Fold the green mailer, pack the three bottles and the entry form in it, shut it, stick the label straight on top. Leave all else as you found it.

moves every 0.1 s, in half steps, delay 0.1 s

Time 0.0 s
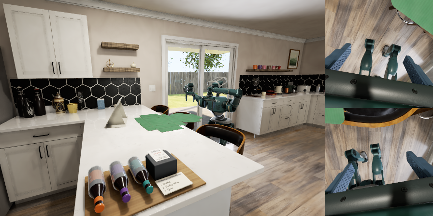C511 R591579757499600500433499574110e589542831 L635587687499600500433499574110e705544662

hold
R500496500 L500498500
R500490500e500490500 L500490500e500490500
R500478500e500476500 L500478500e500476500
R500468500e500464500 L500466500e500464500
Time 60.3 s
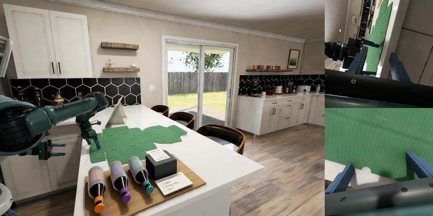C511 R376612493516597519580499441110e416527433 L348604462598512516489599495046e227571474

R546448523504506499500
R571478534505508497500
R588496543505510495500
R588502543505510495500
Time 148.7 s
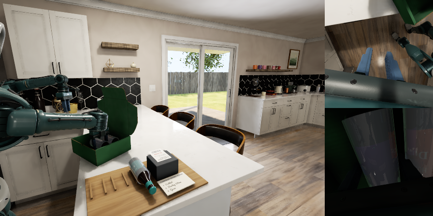C511 R392609482500600501559500581073e423546413 L331553505507600495506495400028e256511490

hold
hold
R502494501
R502452501e507470504
R502406499e516444500
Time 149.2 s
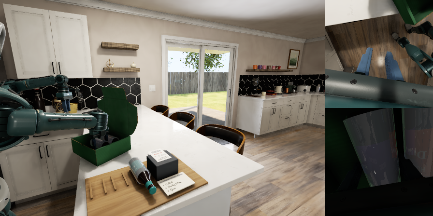C511 R393608482500600500559500581073e423545413 L332554505507600495506495400028e256512490

R506382493
R515388481
R541424455
R570466428
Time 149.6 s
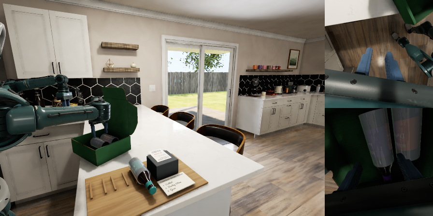C511 R395585480500600501559499581073e427534412 L331554505507600495506495400028e256512490

R587490412
R588498408e572496406
R585500409
R585500409
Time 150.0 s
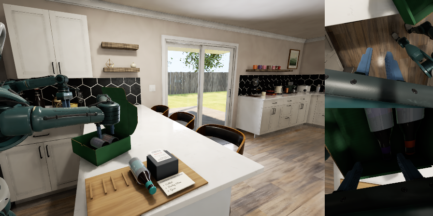C511 R413582462500600501559499581073e443532396 L332554505507600495506495400028e256512490

R587502410498504499500
R587502410501508498504
R589504412504516495500
R589506412507524491500e520492391
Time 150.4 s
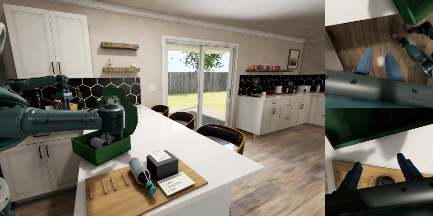C511 R432582444501600502562498579077e453532374 L332554505507600495506495400028e256511490

R589508412507528489500
R586508414507530489500
R586508414507530489500
R588508414509530490500
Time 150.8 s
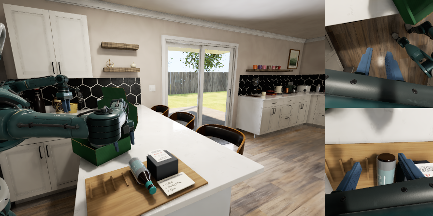C511 R451584426509599507576489564077e456531350 L332554505507600495506495400028e256512490

R589508412509528490500
R583508417507526489500
R552504448504518493500
R519500483
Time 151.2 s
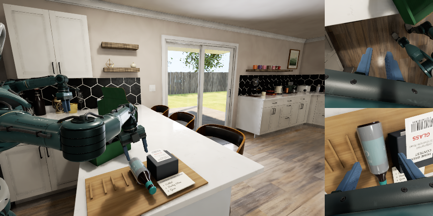C511 R469586409518598510586479547077e452531330 L332554505507600495506495400028e256512490

R502500501
hold
hold
hold
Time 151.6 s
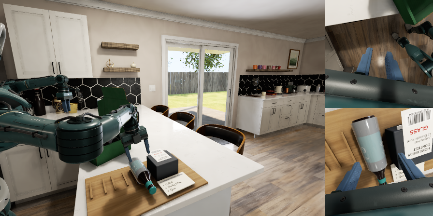C511 R470586409519598510587479545077e452531328 L332554505507600495506495400028e256512490

R501528498
R499558496
R499572496
R501570498
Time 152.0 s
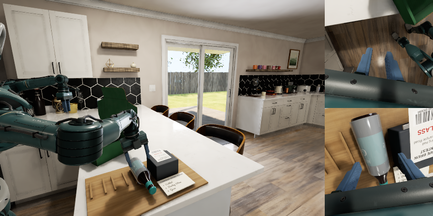C511 R470593408518598510587479545077e452532327 L332554505507600495506495400028e256512490

R501570498e502506507
R500566500e503506511
R500540500e502508509
R498516499
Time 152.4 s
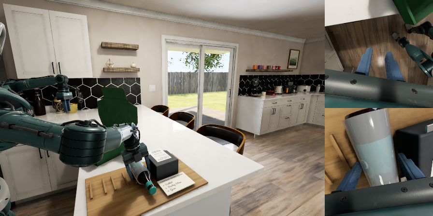C511 R470607408518598510587479545077e452534329 L332554505507600495506495400028e256511490

R500500500
R500498500500500500460
R500498500500500500460
R500500500500500500460
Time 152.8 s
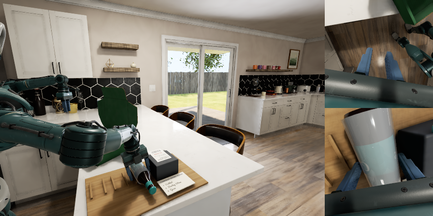C511 R470608408518598510587479545072e452535329 L332554505507600495506495400028e256512490

R500500500500500500460
R498502499500500500490
R498502499499500502490
R498502499499500502490
hold
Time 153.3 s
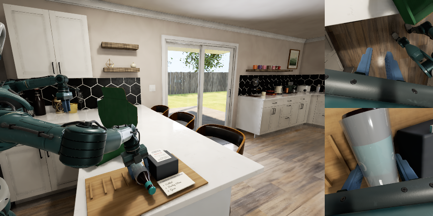C511 R470608408519598510587479545063e452535329 L332554505507600495506495400028e256512490

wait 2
R498496499
R500466500
R501430502
R501406502
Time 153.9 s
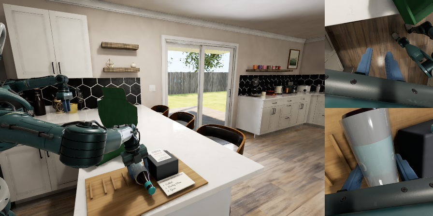C511 R470606408518598509587480546063e452534329 L332554505507600495506495400028e256512490

R499406502
R499438502
hold
hold
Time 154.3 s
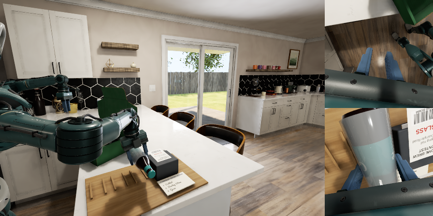C511 R470589408518598510587479545063e452531327 L332554505507600495506495400028e256512490

hold
R472474519499494502500
R441454542496486505500
R415458561494478507500
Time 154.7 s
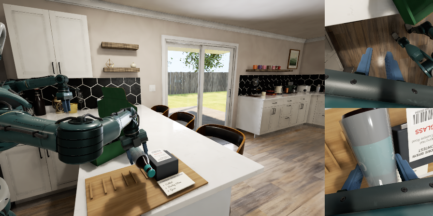C511 R468588409517598509586480547063e452531328 L332554505507600495506495400028e256512490

R404480569493476509500e519496576
R397492571493474509500
R398492569493474509500
R398494569493474511500
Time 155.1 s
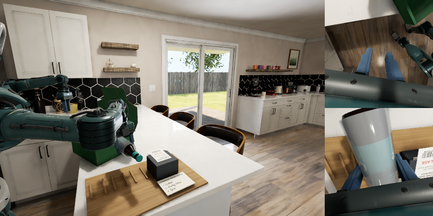C511 R449583422511599507578487561063e455531344 L332554505507600495506495400028e256511490

R399494572493474511500
R399494572493476509500e488502611
R399492572494478507500e483498607
R399494572496482505500e472500608
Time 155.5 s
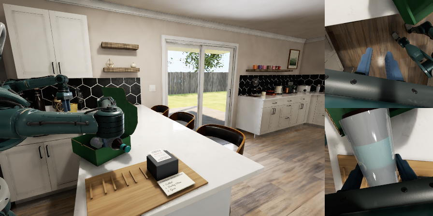C511 R427582437503600502566496575063e454532366 L332554505507600495506495400028e256511490

R399496572499488504500e465500604
R401496574
R403500573
R403498575
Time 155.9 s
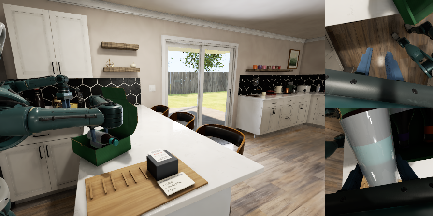C511 R405582451500600500559500581063e447532388 L332554505507600495506495400028e256512490

R407504572
R424532558
R446564539e454526545
R474582520
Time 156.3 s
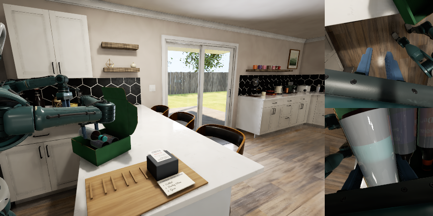C511 R386585466500600500559500581063e433534407 L331554505507600495506495400028e256512490

R494582507
R502580499 L501500498
R503574497
R502548499
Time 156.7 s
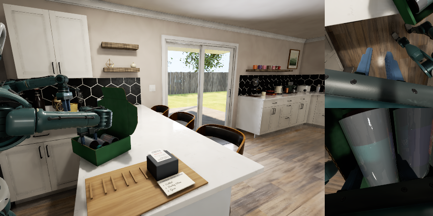C511 R382602468500600500559500581063e429542409 L332554505507600495506495400028e256512490

R502520501
hold
hold
hold
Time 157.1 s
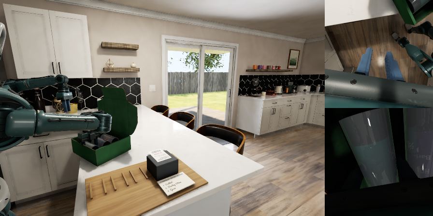C511 R382609468500600500559500581063e429546408 L332554505507600495506495400028e256512490

hold
hold
hold
hold
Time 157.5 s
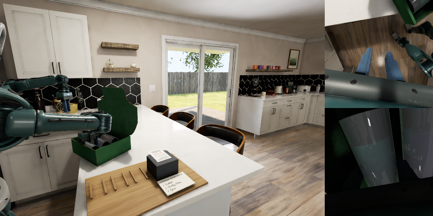C511 R382609468500600500559500581063e429546408 L332554505507600495506495400028e256512490

R500500500500500500510
hold
hold
hold
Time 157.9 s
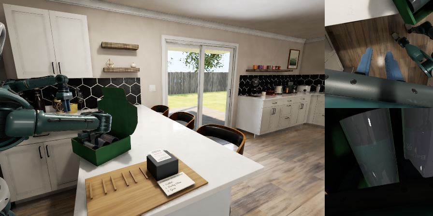C511 R382609468500600500559500581072e428546409 L332554505507600495506495400028e256512490

hold
hold
R500478500
R502428501
R505388497e517440498
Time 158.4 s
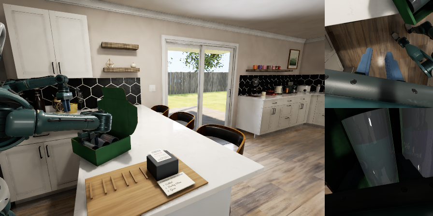C511 R382606468500600500559500581073e429545408 L332554505507600495506495400028e256512490

R515380490e524436490
R537404471e534448474
R571448447
R595482427
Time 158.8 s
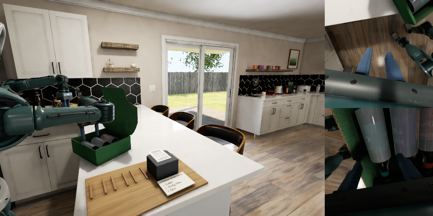C511 R388584464500600501559499581073e434534406 L331554505507600495506495400028e256512490

R603496421
R603496421
R603496421498500501500
R602498422498510501500e538494392
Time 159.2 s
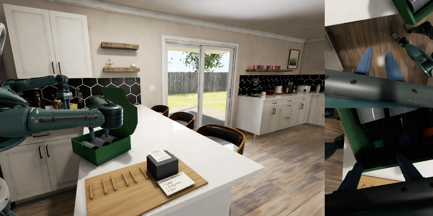C511 R410582448500600501559499581073e448533386 L332554505507600495506495400028e256512490

R605498427500526500500e530488392
R607496434501544498500
R605496442502560499500
R604494448502568499460
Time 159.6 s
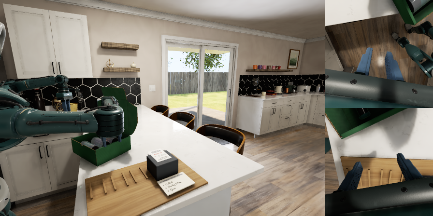C511 R433582434500600501576499566073e455531363 L332554505507600495506495400028e256512490

R602496447502570499460
R602496447502570499460
R602496447502570499460
R602496447502570499460
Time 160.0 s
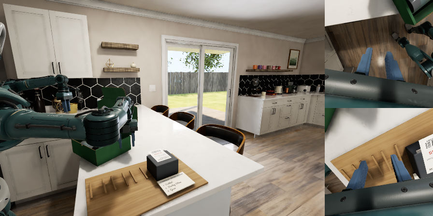C511 R455581423501600503598498520045e456531347 L332554505507600495506495400028e256512490

R602496447502568499460
R604494448502568499500e496490470
R604494448502570499500e495490474
R602494447502570499500e497494482
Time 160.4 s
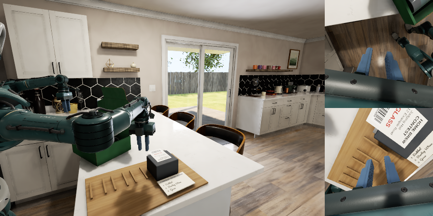C511 R477580413503600504595499470019e454530338 L332554505507600495506495400028e256512490

R602496447501568498500e498494491
R602498447501568498500e499498502
R604500448503570497500e502502509
R587526456503560497500e505506514
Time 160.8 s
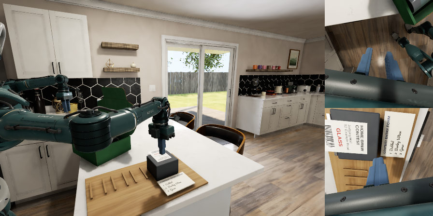C511 R498579402504600504569500427000e454529336 L332554505507600495506495400028e256512490

R558570470501538498500
R529584485501518498500
R509552496
R502514501501502498500
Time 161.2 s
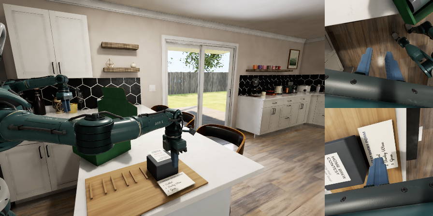C511 R510591396506600504548500412000e454532339 L332554505507600495506495400028e256512490

hold
hold
hold
R499528502
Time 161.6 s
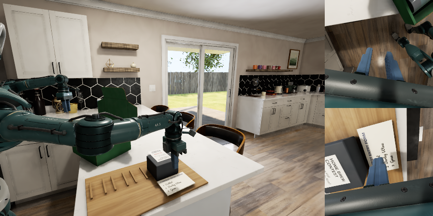C511 R510592396506600504548500412000e454533339 L332554505507600495506495400028e256512490

R501556504
R501570504
R501564504
R499546502
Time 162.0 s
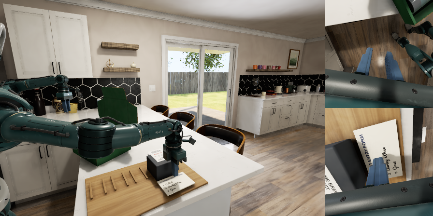C511 R510603397506600504548500412000e454536341 L332554505507600495506495400028e256512490

R499526502
R499516502
R502514501
R504510493
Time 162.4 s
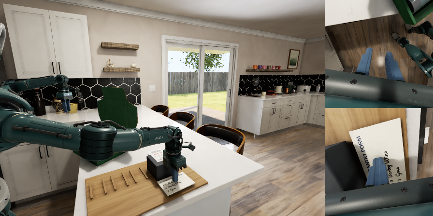C511 R510609398506600504548500412000e454538342 L332554505507600495506495400028e256512490

R506506487
R510506480
R509504482
R506492487
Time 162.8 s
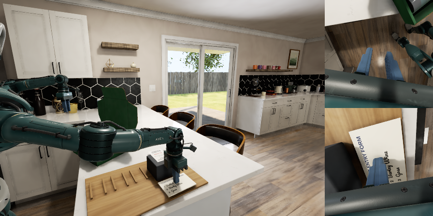C511 R511609396506600504548501412000e454539342 L332554505507600495506495400028e256512490

R502478492498500499540
R503470497500500500540
R504474495500500500540
R503484497500500500540
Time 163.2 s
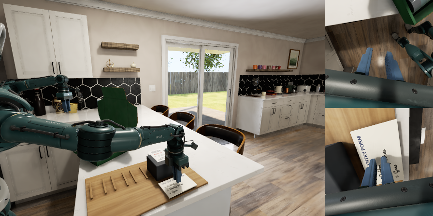C511 R512605394506600504548500412015e454537340 L332554505507600495506495400028e256512490

R500494500500500500540
R499500502500500500540
R500500500500500500540
R500500500500500500540
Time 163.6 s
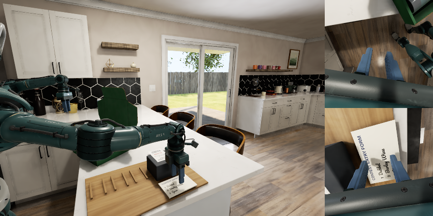C511 R512603394507600504548500412051e454537340 L332554505507600495506495400028e256512490

R500500500500500500540
R500502500500500500534
hold
hold
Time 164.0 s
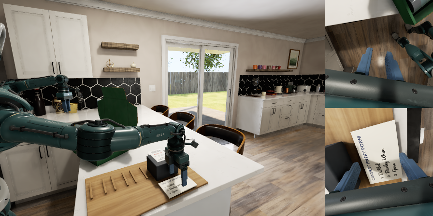C511 R512603394507600504548500412087e454537340 L332554505507600495506495400028e256512490

hold
R501512498
R501526498
R501534498
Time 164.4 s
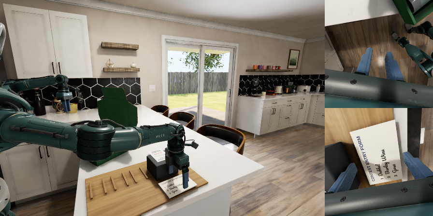C511 R512605393507600504548500412098e454537340 L332554505507600495506495400028e256512490

R500532500
R501520498
hold
R500500500
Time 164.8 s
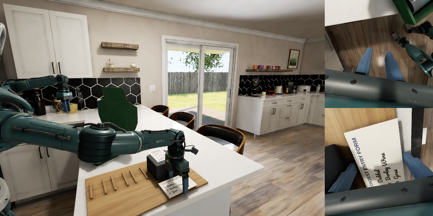C511 R512610393506600504548500412098e454539341 L332554505507600495506495400028e256512490

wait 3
R500500500500500500494
hold
R500500500500500500494
hold
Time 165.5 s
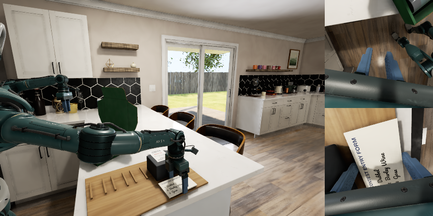C511 R512610393506600504548500412092e454539341 L332554505507600495506495400028e256512490

R500500500500500500494
hold
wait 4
R500482500
R500450500e501476490
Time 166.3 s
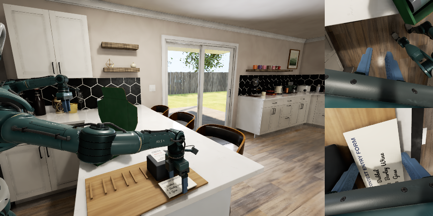C511 R512610393506600504548500412089e454539341 L332554505507600495506495400028e256512490

R500424500e505466491
R500416500
R499418502
R500418500
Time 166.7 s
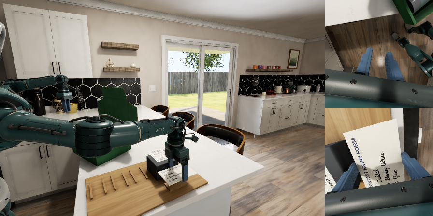C511 R512595393507600504548500412089e454534339 L332554505507600495506495400028e256511490

R500436500
R500468500
hold
hold
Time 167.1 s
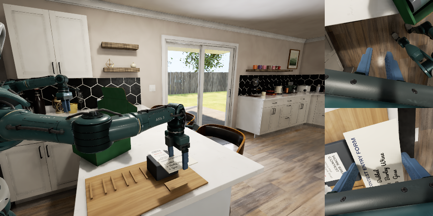C511 R512584393507600504548500412089e454531338 L332554505507600495506495400028e256512490

R500500500
R478498513500496500500
R438494537500490500500
R407492553500484500500
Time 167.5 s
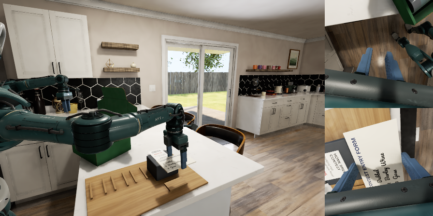C511 R509584395507600504549500413089e454531337 L332554505507600495506495400028e256512490

R395490556499482502500
R395490558499482502500
R397490559499482502500e502494507
R396490561499482502500
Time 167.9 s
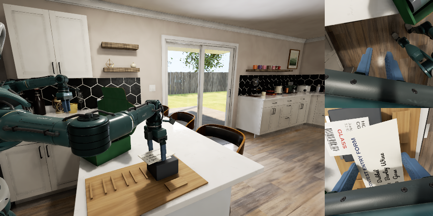C511 R487582407506600504560500420089e454531335 L332554505507600495506495400028e256512490

R396490561501482502500
R396490561502480501500
R397490559500480500500
R397490559500482500500
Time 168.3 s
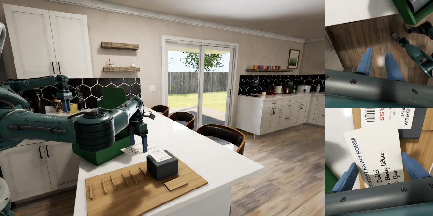C511 R465580419506600505570500429089e455530339 L332554505507600495506495400028e256511490

R396490561499482502500e507496558
R400492562499484502500e504496568
R403494567500486500500e501498579
R406498571500490500500e496500590
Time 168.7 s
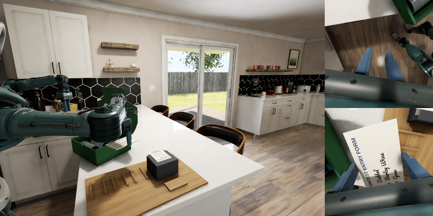C511 R443578431505600505578500438089e456530352 L332554505507600495506495400028e256511490

R410502577500494500500
R417504583
R418506585502498501500
R420506586
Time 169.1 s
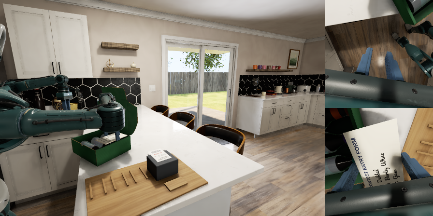C511 R424578447504600505581499441089e453531373 L332554505507600495506495400028e256512490

R420506588
R420508588e449498596
R418508585
R420506586
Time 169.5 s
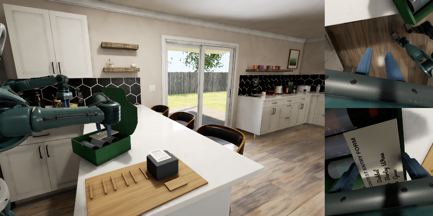C511 R406580465504600505581500441089e444532394 L332554505507600495506495400028e256512490

R420508588
R438522568
R468550535
R494572507
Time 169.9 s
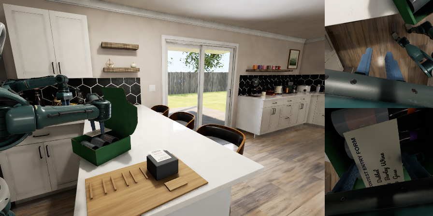C511 R391583480504600505581500442089e428532411 L331554505507600495506495400028e256512490

R502578499e499534496
R502560499
R500530500
hold
